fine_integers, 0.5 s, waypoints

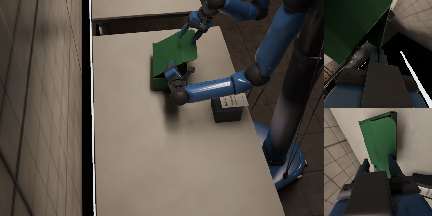R 424 -47 1107, 50 1 -86, -86 -1 -50, 55. L 493 53 1033, 11 -98 -15, 56 -7 83, 7. Base. Camera 544 1410 2299, 0 -66 -75, -100 1 0
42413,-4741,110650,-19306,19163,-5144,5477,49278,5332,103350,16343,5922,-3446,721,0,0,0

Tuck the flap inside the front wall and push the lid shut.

43648,-4772,106652,-17801,17660,-7124,5480,49322,5326,103449,16321,6006,-3562,12,8,42,1
